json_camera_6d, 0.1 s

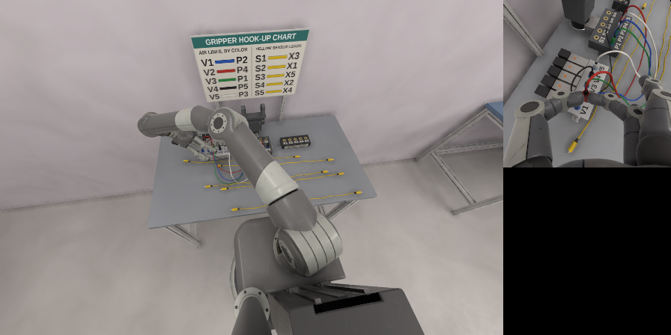R -260 -141 981, 56 14 82, 49 74 -46, 5, tips 0 -17 158, 30 98 175, 0 11 161, -30 97 175. Base. Camera 1763, 0 -52 -86
{"arm": {"position": [-0.260, -0.141, 0.981], "rotation": [0.669, -0.656, -0.350, 0.488, 0.743, -0.458], "gripper": 0.005, "thumb": [0.000, -0.017, 0.158], "index": [0.030, 0.098, 0.175], "middle": [0.000, 0.011, 0.161], "ring": [-0.030, 0.097, 0.175]}, "base": [0.000, 0.000, 0.000]}

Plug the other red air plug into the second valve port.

{"arm": {"position": [-0.256, -0.140, 1.002], "rotation": [0.587, -0.687, -0.428, 0.512, 0.725, -0.461], "gripper": 0.000, "thumb": [0.000, 0.000, 0.147], "index": [0.030, 0.096, 0.176], "middle": [0.000, -0.015, 0.142], "ring": [-0.030, 0.096, 0.175]}, "base": [0.000, 0.000, 0.000]}
